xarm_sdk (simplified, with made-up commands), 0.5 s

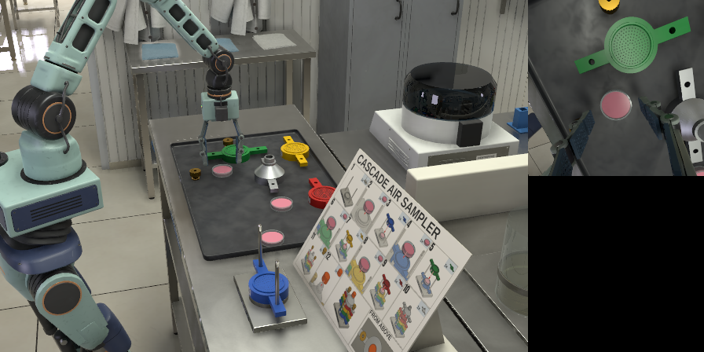R 495 8 54, -1 0 -100, 89 -46 -1, 78. Base. Camera -413 -1474 910, 51 72 -47, 81 -58 -1
arm.set_servo_cartesian([494.9, 7.8, 53.9, -179.5, 0.1, 62.9])
arm.set_gripper_position(481)
base.move(0.0, 0.0, 0.0)

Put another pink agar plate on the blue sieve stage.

arm.set_servo_cartesian([495.7, 7.9, 45.5, -179.6, -0.2, 62.9])
base.move(0.0, -0.1, 0.0)
